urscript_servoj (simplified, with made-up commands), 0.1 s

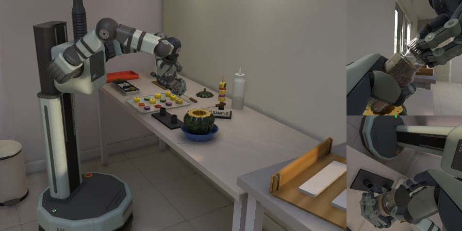R joints 134 5 13 70 -62 -70 -137, 508 -31 266, 29 62 -72, -91 -5 -41, 33, tips 12 17 104, 18 62 106, 3 63 105, -10 54 101. L joints 103 33 41 112 -46 26 -45, 534 -23 210, 23 -90 -36, -85 0 -52, 0, tips 14 -29 101, 15 -47 101, 4 -35 102, -10 -41 100. Torso joints 593. Base. Camera 964 -1591 747, -25 89 -37, 96 28 1
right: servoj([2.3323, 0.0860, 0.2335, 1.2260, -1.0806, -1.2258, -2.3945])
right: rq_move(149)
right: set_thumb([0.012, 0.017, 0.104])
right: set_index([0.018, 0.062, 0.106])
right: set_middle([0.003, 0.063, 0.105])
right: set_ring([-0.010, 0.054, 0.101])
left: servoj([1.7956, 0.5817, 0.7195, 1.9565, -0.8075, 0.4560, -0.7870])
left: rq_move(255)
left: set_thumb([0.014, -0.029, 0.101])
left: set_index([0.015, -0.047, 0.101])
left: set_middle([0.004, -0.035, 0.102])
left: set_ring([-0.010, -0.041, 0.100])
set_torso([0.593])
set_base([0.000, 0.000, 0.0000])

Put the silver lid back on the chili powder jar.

right: servoj([2.3313, 0.0693, 0.2269, 1.2316, -1.0779, -1.2057, -2.3974])
right: rq_move(198)
right: set_thumb([0.013, 0.039, 0.099])
right: set_index([0.017, 0.048, 0.103])
right: set_middle([0.004, 0.054, 0.103])
right: set_ring([-0.010, 0.052, 0.101])
left: servoj([1.7974, 0.5836, 0.7190, 1.9579, -0.8088, 0.4549, -0.7880])
left: set_thumb([0.017, -0.061, 0.085])
left: set_index([0.016, -0.034, 0.096])
left: set_middle([0.004, -0.030, 0.098])
left: set_ring([-0.010, -0.040, 0.099])
set_base([0.000, 0.000, -0.0002])
